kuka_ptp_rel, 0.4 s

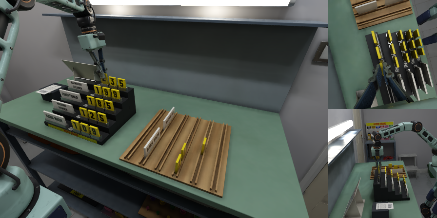R joints -26 41 -7 61 -5 81 112, 597 179 216, 0 -17 -98, -100 1 0, 7. Torso joints 372. Base. Camera -7 -391 505, 78 32 -53, 39 -92 1

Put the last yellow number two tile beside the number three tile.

PTP_REL {A1 -0.06, A2 0.28, A3 -0.03, A4 1.04, A5 0.03, A6 -1.31, A7 0.16}
GRIP(0.0)
